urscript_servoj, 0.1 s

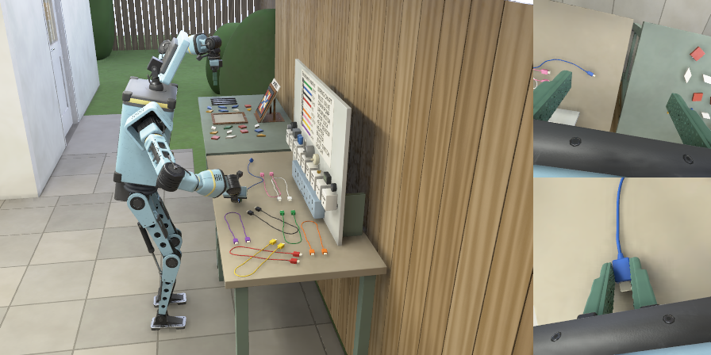R joints 46 69 -59 102 -69 46 -70, 408 -285 19, 16 69 -71, 97 -23 1, 19. L joints 1 129 41 106 -45 99 -142, 336 328 463, 0 0 -100, 0 100 0, 110. Torso joints 500. Base. Camera 254 -2586 1160, 12 91 -41, 99 -13 0
servoj([0.7969, 1.2044, -1.0285, 1.7797, -1.2038, 0.8080, -1.2176]) # right
rq_move(212) # right
servoj([0.0132, 2.2594, 0.7079, 1.8481, -0.7927, 1.7299, -2.4773]) # left
rq_move(0) # left
set_torso([0.500])
set_base([0.000, 0.000, 0.0000])

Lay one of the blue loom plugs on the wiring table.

servoj([0.7983, 1.2045, -1.0292, 1.7802, -1.2060, 0.8089, -1.2152]) # right
rq_move(255) # right
